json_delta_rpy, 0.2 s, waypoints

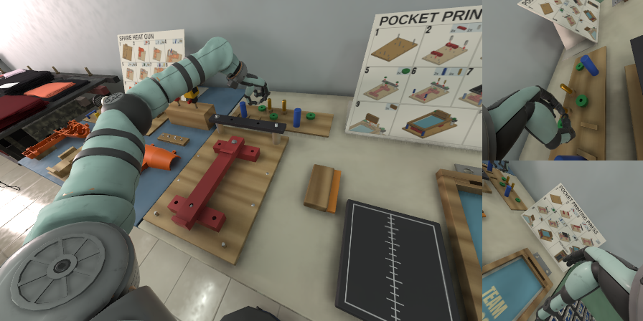R 540 -272 1085, 0 0 -100, 94 34 0, 81, tips 13 -10 103, 18 89 104, 3 90 105. L 677 378 917, 0 0 -100, -85 53 0, 4, tips 15 -27 90, 15 -50 91, 6 -37 56. Base. Head 36 35. Camera 202 53 1252, 49 49 -72, 57 -81 -16

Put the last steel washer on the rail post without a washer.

{"right": {"position": {"x": -0.3, "y": -0.1, "z": 0.0}, "rotation": {"roll": 0.1, "pitch": 0.0, "yaw": 0.0}, "thumb": {"thumb_x": -0.1, "thumb_y": 0.1, "thumb_z": 0.0}, "index": {"index_x": 0.1, "index_y": -0.2, "index_z": 0.1}, "middle": {"middle_x": 0.0, "middle_y": -0.1, "middle_z": 0.1}}, "left": {"position": {"x": -24.4, "y": -30.0, "z": 22.8}, "rotation": {"roll": -0.1, "pitch": 0.1, "yaw": 0.5}, "grip": 0.00, "thumb": {"thumb_x": 0.3, "thumb_y": -3.1, "thumb_z": -1.3}, "index": {"index_x": 0.9, "index_y": 2.6, "index_z": -1.4}, "middle": {"middle_x": 0.0, "middle_y": 0.0, "middle_z": -0.1}}}
